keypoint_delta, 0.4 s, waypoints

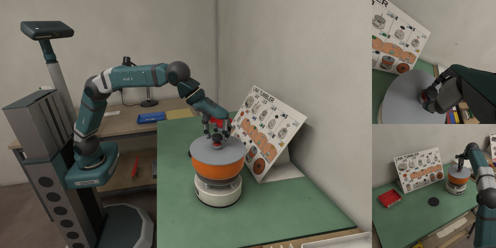R 75 338 582, 0 100 0, 91 0 -41, 24, tips 14 20 125, 16 75 125, 6 44 73. Camera 575, -4 44 90, 100 8 0

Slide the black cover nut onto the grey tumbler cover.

R500500500508500497492500504t501505500i500494500m500500502
